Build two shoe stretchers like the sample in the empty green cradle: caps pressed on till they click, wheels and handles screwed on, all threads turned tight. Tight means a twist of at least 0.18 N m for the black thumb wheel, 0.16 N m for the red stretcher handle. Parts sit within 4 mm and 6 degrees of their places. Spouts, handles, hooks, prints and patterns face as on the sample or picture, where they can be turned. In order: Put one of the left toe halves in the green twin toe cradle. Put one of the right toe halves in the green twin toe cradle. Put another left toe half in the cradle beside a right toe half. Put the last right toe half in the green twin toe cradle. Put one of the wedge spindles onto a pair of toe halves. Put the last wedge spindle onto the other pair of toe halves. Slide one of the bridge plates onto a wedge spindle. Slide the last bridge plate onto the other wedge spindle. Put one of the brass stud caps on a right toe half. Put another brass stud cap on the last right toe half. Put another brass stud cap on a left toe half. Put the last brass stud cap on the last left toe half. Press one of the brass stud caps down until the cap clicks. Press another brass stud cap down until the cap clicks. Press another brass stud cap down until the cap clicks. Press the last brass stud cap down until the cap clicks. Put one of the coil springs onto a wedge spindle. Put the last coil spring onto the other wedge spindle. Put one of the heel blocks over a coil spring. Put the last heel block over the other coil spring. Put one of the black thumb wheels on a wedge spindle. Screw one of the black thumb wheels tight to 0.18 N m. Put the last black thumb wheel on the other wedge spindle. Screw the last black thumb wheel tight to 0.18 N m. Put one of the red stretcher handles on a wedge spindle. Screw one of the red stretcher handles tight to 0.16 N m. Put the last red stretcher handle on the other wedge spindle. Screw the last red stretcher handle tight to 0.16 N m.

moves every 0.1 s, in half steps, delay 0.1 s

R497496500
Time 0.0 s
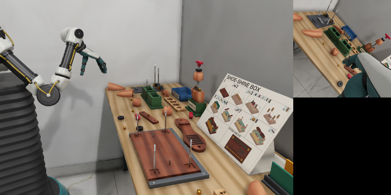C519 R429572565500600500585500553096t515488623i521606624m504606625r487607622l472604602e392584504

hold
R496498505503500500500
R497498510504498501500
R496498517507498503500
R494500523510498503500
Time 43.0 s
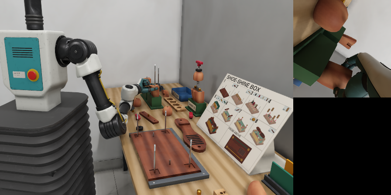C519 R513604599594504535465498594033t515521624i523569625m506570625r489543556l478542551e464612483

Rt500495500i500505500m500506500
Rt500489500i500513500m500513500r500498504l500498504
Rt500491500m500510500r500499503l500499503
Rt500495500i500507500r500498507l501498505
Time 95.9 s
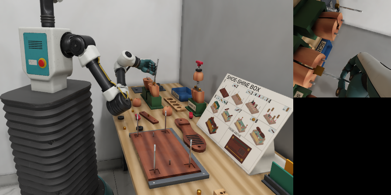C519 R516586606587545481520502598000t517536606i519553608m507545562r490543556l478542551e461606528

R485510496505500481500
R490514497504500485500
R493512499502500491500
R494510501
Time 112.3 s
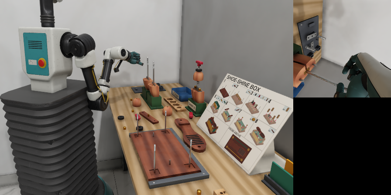C519 R494576637588540525471503596012t517528606i518566608m506543574r490540566l479539560e432615565

R496496502
hold
hold
hold
R498500503502504504500t499495501i499505500
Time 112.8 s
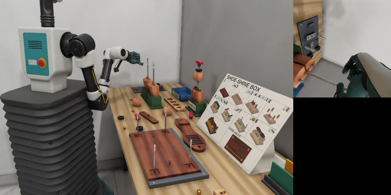C519 R494576637588540525471503596012t517528606i518566608m506543574r490540566l479539560e431615566

R499502507505508509500
R503506515512518517500t499496500
R507512523517526527500
R507522533522534536500
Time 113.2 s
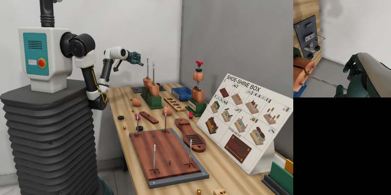C519 R495578640586547520480495598019t516523607i517571608m506543574r490540566l479539560e428614570

R507532542526538541500
R506540551529542544500
R505546555529542544500
R503548557531542545500
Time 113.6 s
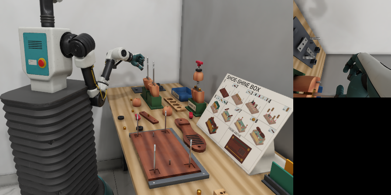C519 R496587649572569508513475596019t516523607i517571608m506543574r490540566l479539560e426611578

R502548555532544543500
R500548554530544542500
R500546551530544542500
R501542547530544542500
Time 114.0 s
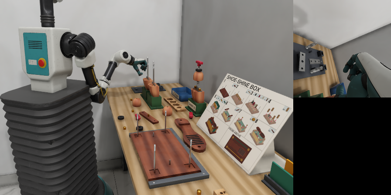C519 R496599661548587506552466579019t516523607i517571608m506543574r490540566l479539560e427608584

R502542545533544542500
R502542545532546541500
R502546542532546541500
R500548541532544541500
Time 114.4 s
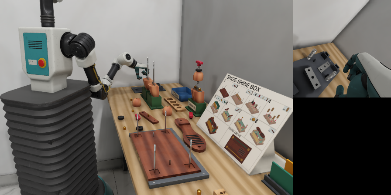C519 R496609671523596515583473548019t516523607i517571608m506543574r490540566l479539560e430604590

R500550541532544541500
R500544538527538537500
R498540532522530530500
R498526522515522520500
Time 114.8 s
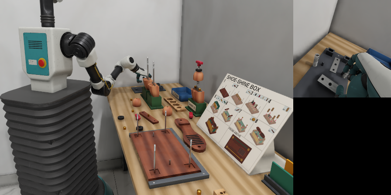C519 R496620681502595532598492517019t516523607i517571608m506543574r490540566l479539560e434601594

R497514513510514510500
R496502505506506505500
hold
R498496499500500500500
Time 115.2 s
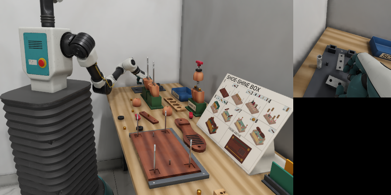C519 R496624684498593538600499508019t516523607i517571608m506543574r490540566l479539560e434600595

hold
hold
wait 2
R500496497
hold
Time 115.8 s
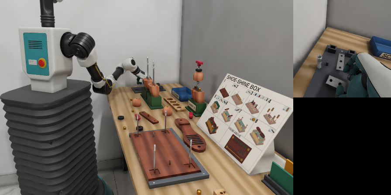C519 R496624684498593538600499508019t516523607i517571608m506543574r490540566l479539560e434600595

hold
hold
R497504498
R497514498
R498526499
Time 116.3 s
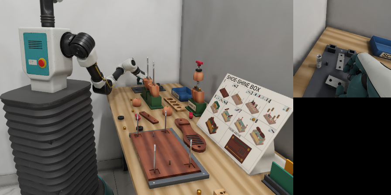C519 R496625683498593538600499508019t516523607i517571608m506543574r490540566l479539560e434601594

R498532499500498500500
R498528499
R498520499
hold
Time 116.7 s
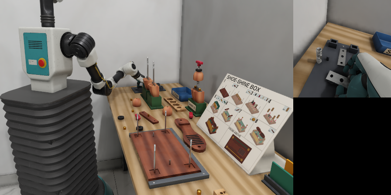C519 R496632683497593538600499509019t516523607i517571608m506543574r490540566l479539560e434602593

R497500498
hold
Rt501505500i501495500
hold
Ri501495500
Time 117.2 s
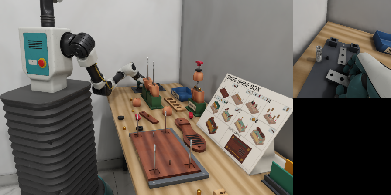C519 R496632683497593538600499509016t517525607i517569608m506543574r490540566l479539560e434602592

Ri500495500
Rt500501500i500495500
Rt500502500i500495500
Rt500499499i500499499
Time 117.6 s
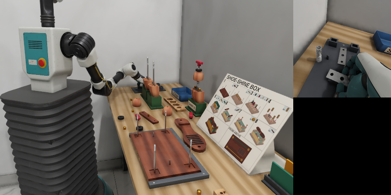C519 R496632683497593538600499509011t517528607i518564608m506543574r490540566l479539560e434602593

Rt500502498i501497498m500500499r500501498l500500498
Rt500505498i501495497m500500497r500500497
Rr500500497l501500497
R497492500t501506498i501493497m500500497r500500497
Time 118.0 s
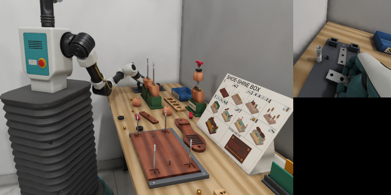C519 R496632683497593538600499509010t517528606i518563608m506543572r490540564l479539558e434602593

R497484500m500500497r500500497l501501497
R498470499m500500497r500500497
R498454499m500500497r500500497l500500498
R498452499i501493497m500500497r500501497l500500498
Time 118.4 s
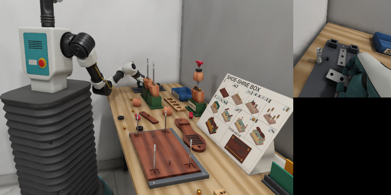C519 R496629683497593538600499509009t518529607i518563608m506543568r490540560l479540555e434601593

R497462500t499504498i501494498m500500497l500500498
R497478500m500500497r500501498l500501498
R498488499m500501498
Rm500501498r499501499l500501499
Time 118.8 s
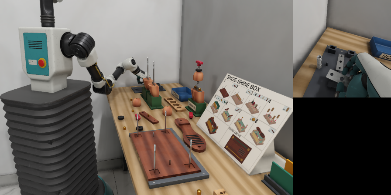C519 R496623683497593538600499509009t517529607i518563608m506543565r490541558l479540552e434600595

hold
hold
R503486500499500502500m500501500r500501499l500501499
R507474501498498503500
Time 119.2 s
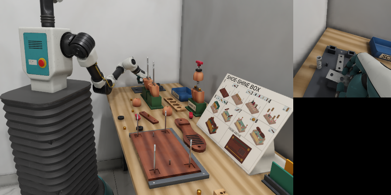C519 R496622683497593538600500509010t517529607i518563608m506545563r490542557l478541552e435600595

R519454502496496505500
R527438504495496506500t501502498i501496499r500501500
R537418504493494509500i501497499m500499501r500500501l501499501
R542406505493492512500i500497499m500499502r500500502l501499502
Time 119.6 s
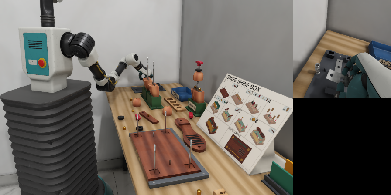C519 R500614684493593535599503511010t517529607i518562608m506545563r490543556l478542551e440596598

R547396505493492512500m500499503r500499502
R545400505493492512500i500496498
R540412504491494511500t500503498
R532426502494496508500m500500499
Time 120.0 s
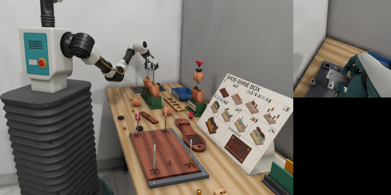C519 R510594685483594529598513516009t518529607i518563608m506544566r490542558l479541553e453582607

R522446502496496505500
R512466502498498503500
R503484500
hold
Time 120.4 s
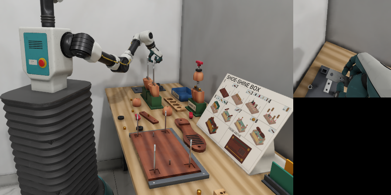C519 R515583686477594525597518518009t518529607i518562608m506544565r490542558l479541553e459570611

R497496498
hold
B499500499
B494497496
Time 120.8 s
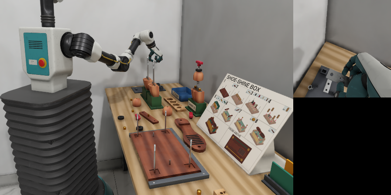C519 R515583685477594525597519518009t518529607i518562608m506544565r490542558l479541553e459570611

B484493491
B473489485
B463485479
B456482474
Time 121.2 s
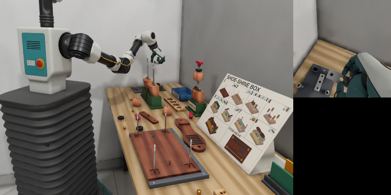C519 R521583668479594526597518514009t518529607i518562608m506544565r490542558l479541553e462571595

B450480471
B448479470
B450479470
B453481472
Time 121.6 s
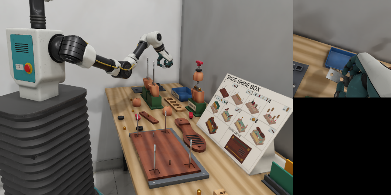C519 R531582630481594528598518505009t518529607i518562608m506544565r490542558l479541553e466570564

B459483476
B467486481
B478490486
B489496493
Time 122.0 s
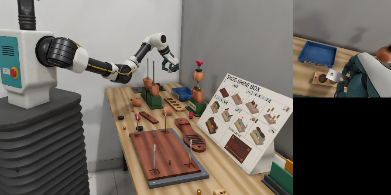C519 R536582604483594529598518499009t518529607i518562608m506544565r490542558l479541553e467570543

hold
hold
hold
hold
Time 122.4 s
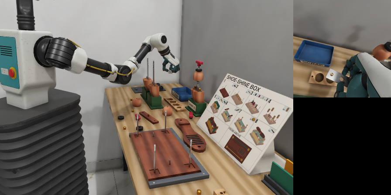C519 R536583605483594529598519499009t518529607i518562608m506544565r490542558l479541553e466570542

hold
hold
hold
hold
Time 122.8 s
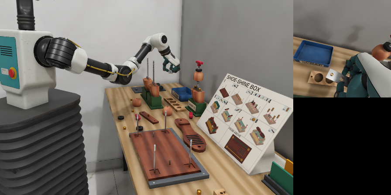C519 R536583603483594529598518499009t518529607i518562608m506544565r490542558l479541553e467570542

hold
hold
R494488498501498498500
R488480498501496498500
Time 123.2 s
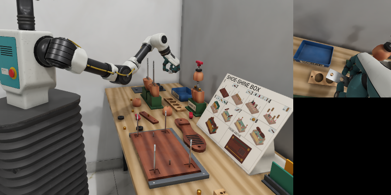C519 R536583604483594529598518499009t518529607i518562608m506544565r490542558l479541553e466570542

R480466499504492498500
R472452500507488498500
R461438497507486498500
R453428495507488498500
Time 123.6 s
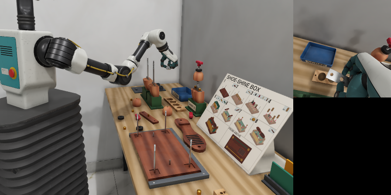C519 R531574604482593531598517507009t518529607i518562608m506544565r490542558l479541553e466571542

R440428498508484493500t499503497i500497499r500501499
R432438502509480489500t499504497l500500499
R434460506507482485500i501495499m500501499l500501499
R444476506505486484500t500505496i501494498m500501498r500501499l500501499
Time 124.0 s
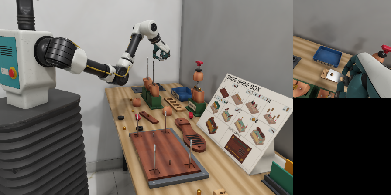C519 R518561604485593535598508520009t517530607i518563608m506544565r490542557l478541552e460573545

R458490505504492488500
R473492502505496491500i501493497r499500499l500500499
R487496500
hold
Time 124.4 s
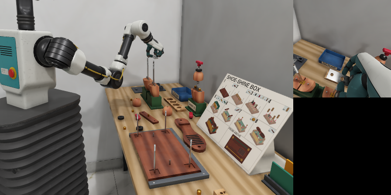C519 R512560605490592537597501524009t517530606i518563609m506545563r490543556l478542551e455577546

hold
hold
R496500499496502502500
R493506499490504502500
R492514501485506503500
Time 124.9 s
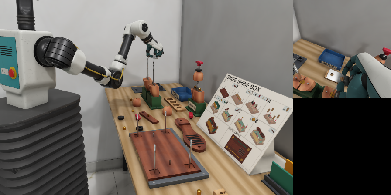C519 R512561605490593535597502524009t517530606i518563609m506545563r489543556l478542551e455576546

R493520499482506503500
R496522499488504503500
R497524498
R498534499
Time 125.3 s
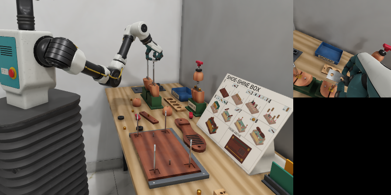C519 R511567605488596526598506520009t517530606i518563609m506545563r489543556l478542551e453576548

R497544500
R497556500
R497566500
R498570499
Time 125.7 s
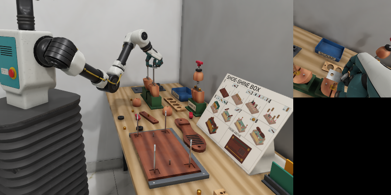C519 R511579605488596526598506520009t517530606i518563609m506545563r489543556l478542551e450583544

R498570499
R498566499
R498556499
R497540500
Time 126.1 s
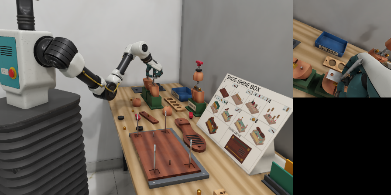C519 R512594605488596526598506520009t517530606i518563609m506545563r489543556l478542551e447591538

R496524499
R496508499
hold
hold
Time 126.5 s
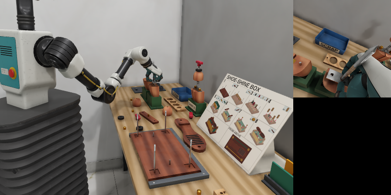C519 R511598605488596526598506520009t517530606i518563609m506545563r489543556l478542551e446592537

R500500500
R500506500498500499500
R498512499
R497512500
R497510500
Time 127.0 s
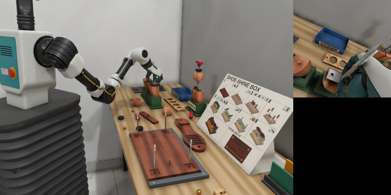C519 R512600605489596525598506520009t517530606i518563609m506545563r489543556l478542551e446593536

R496508499
R497504498
hold
hold
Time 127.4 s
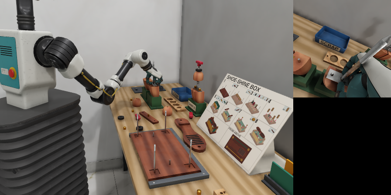C519 R512602605489596526598506520009t517530606i518563608m506545563r489543556l478542551e445594536

hold
R497496500t501502499i501496499
Rt500501500i500499500
Rt500498500i500502500
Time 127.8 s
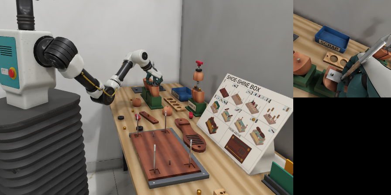C519 R512602605489596525598506520010t517530607i518563609m506545563r489543556l478542551e445594536

Rt499495501i499505500
Rt499493500i499509499m500499503r500499502l500499501
Ri499507499m500499507r500499504l501497503
Rt500498499m500498507l501498505
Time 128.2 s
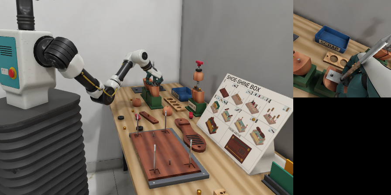C519 R512602605489596526598506520017t517525607i517568608m506545564r489542557l478541551e445594536

Ri500500499m500500506r500499506l501499503
R498492499i500499500m500500504l500500502
R498484499m500500503r500499504l500500502
R499470492m500500502
